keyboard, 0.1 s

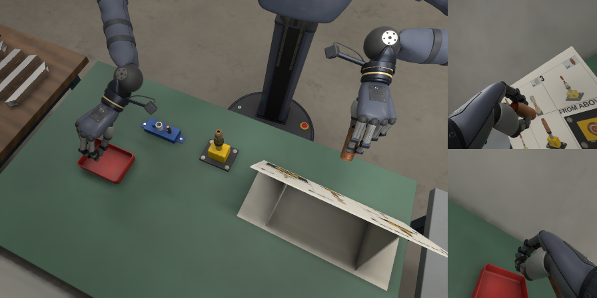R -340 719 352, -28 88 -38, -52 -47 -71, 3, tips 16 37 124, 24 55 125, 6 54 125, -10 43 55, -22 42 51. L 289 586 312, -10 88 -46, 17 47 86, 20, tips 14 -28 123, 24 -63 125, 6 -62 125, -10 -43 56, -22 -42 51. Camera 830, 0 89 45, 100 0 0

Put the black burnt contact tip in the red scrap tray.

R> f16 x3 L> x15
